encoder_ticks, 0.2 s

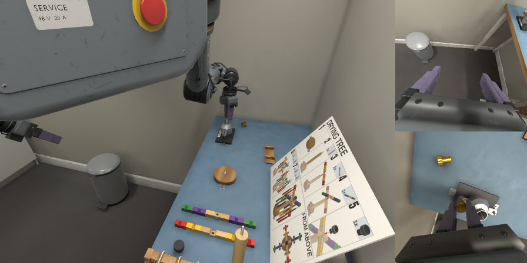R joints 18 14 57 67 82 -82 158, 252 -643 90, 0 0 -100, -88 47 0, 25. L joints 36 33 -48 84 -61 -11 -138, 508 84 180, 13 -62 -77, -94 -33 11, 94. Torso joints 681. Camera -340 95 587, 64 -56 -53, -67 -74 -3
2257,2212,2700,2814,2983,1113,3844,25,2457,2429,1497,3005,1349,1921,476,94,681

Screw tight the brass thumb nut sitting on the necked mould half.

2256,2212,2699,2814,2983,1112,3843,40,2457,2429,1497,3005,1349,1921,476,94,681
